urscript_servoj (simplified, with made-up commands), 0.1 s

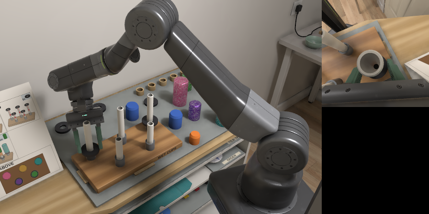R joints -51 61 61 25 81 42, 379 445 79, -53 0 -85, 0 100 0, 55. Torso joints 532. Base. Camera -401 497 839, 74 -27 -62, -32 -95 3
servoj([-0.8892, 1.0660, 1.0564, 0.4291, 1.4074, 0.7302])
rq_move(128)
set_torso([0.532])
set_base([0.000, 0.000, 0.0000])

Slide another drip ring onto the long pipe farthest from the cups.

servoj([-0.8898, 1.0697, 1.0515, 0.4293, 1.4109, 0.7320])
rq_move(88)
